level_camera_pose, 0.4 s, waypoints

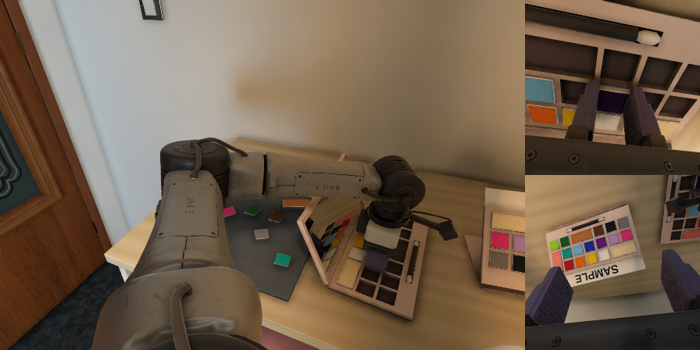R 420 202 364, 0 100 0, -91 0 41, 94. L 213 483 447, 0 100 0, -48 0 -88, 29. Base. Camera 1290, -1 54 84, 100 3 0
R605551341500600500409500541094 L553621362500600500452500412029 B500500500

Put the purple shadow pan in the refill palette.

L553621362500600500452500412044
